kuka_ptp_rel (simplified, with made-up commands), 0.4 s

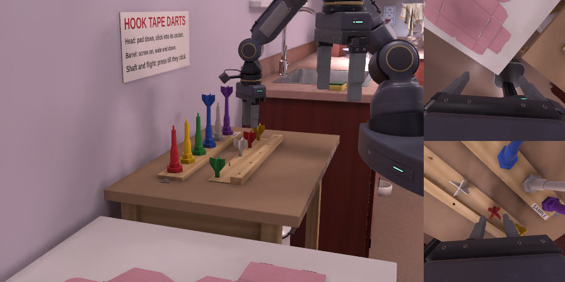R joints 14 28 -22 104 -11 40 -39, 396 -423 925, 0 0 -100, 24 -97 0, 38. L joints -14 12 -13 93 -18 76 5, 431 270 1139, 0 0 -100, 0 -100 0, 110. Torso joints 570. Camera 781 1034 1266, -17 -95 -26, -98 18 0

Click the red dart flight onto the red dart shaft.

R: PTP_REL {A1 0.49, A2 1.06, A3 0.16, A4 0.01, A5 0.24, A6 -1.12, A7 -0.16}
